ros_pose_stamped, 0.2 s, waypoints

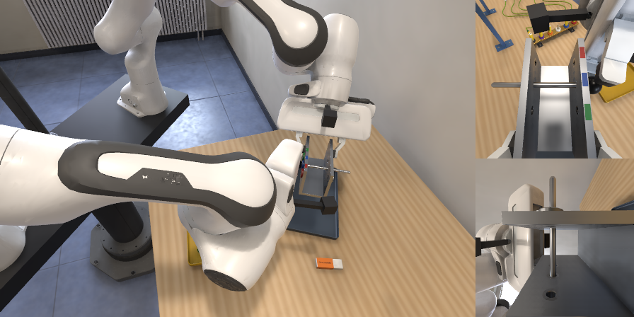R 752 41 205, 9 99 -10, 7 -11 -99, 36. L 786 113 202, 17 -68 -72, -98 -20 -5, 57. Camera 783 -334 657, -25 58 -77, 91 42 2
right_pose: {position: {x: 0.7525, y: 0.0412, z: 0.2051}, orientation: {x: -0.742, y: 0.006, z: -0.059, w: 0.668}}
right_gripper: {position: 0.0364}
left_pose: {position: {x: 0.7859, y: 0.1134, z: 0.2017}, orientation: {x: 0.712, y: -0.593, z: 0.305, w: 0.221}}
left_gripper: {position: 0.0570}

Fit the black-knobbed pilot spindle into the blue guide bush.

right_pose: {position: {x: 0.7385, y: 0.0268, z: 0.2068}, orientation: {x: -0.742, y: 0.006, z: -0.059, w: 0.668}}
left_pose: {position: {x: 0.7857, y: 0.1136, z: 0.2029}, orientation: {x: 0.711, y: -0.592, z: 0.307, w: 0.222}}
left_gripper: {position: 0.0470}
